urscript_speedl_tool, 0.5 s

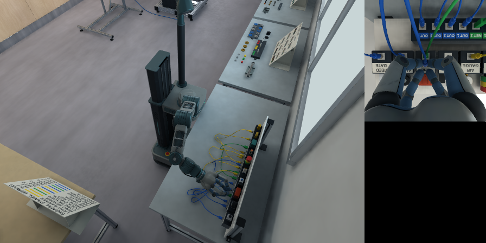R 230 1200 401, 82 42 -40, 57 -64 51, 17, tips 0 -20 157, 20 0 158, 0 15 155, -17 0 156. Base. Camera 1385, -1 81 59, 100 1 0

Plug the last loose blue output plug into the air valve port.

speedl(in_tool([0.074, 0.045, -0.033, 0.25, 0.31, -0.04]), a=5)
rq_move(233)
set_thumb([0.000, 0.000, 0.000])
set_index([0.000, 0.000, 0.000])
set_middle([0.000, 0.000, 0.000])
set_ring([0.000, 0.000, 0.000])
set_base([0.000, 0.000, 0.000])
